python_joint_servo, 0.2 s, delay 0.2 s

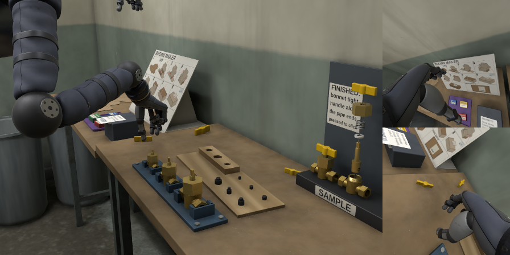R joints -33 21 15 130 25 -62 1, 329 -323 70, -1 0 -100, 100 3 -1, 45, tips 15 17 125, 24 76 126, 6 77 125, -10 40 66, -22 39 60. L joints 93 0 -73 79 53 -98 71, 581 -93 427, 0 0 -100, -100 0 0, 96, tips 15 12 123, 21 -106 124, 4 -106 125, -13 -107 122, -28 -104 102. Torso joints 853. Base. Camera -624 -1000 448, 83 47 -30, 48 -88 -3
right.servo_j([-0.582, 0.358, 0.257, 2.270, 0.431, -1.085, 0.015])
right.gripper.move(0.045)
right.move_thumb(0.015, 0.017, 0.125)
right.move_index(0.024, 0.076, 0.126)
right.move_middle(0.006, 0.077, 0.125)
right.move_ring(-0.010, 0.040, 0.066)
right.move_little(-0.022, 0.039, 0.060)
left.servo_j([1.631, 0.005, -1.270, 1.373, 0.933, -1.703, 1.234])
left.gripper.move(0.096)
left.move_thumb(0.015, 0.012, 0.123)
left.move_index(0.021, -0.106, 0.124)
left.move_middle(0.004, -0.106, 0.125)
left.move_ring(-0.013, -0.107, 0.122)
left.move_little(-0.028, -0.104, 0.102)
torso.move(0.853)
base.move(0.000, 0.000, 0.000)

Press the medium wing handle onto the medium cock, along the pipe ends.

right.servo_j([-0.296, 0.440, -0.016, 2.088, 0.495, -1.095, -0.127])
right.move_little(-0.021, 0.039, 0.060)
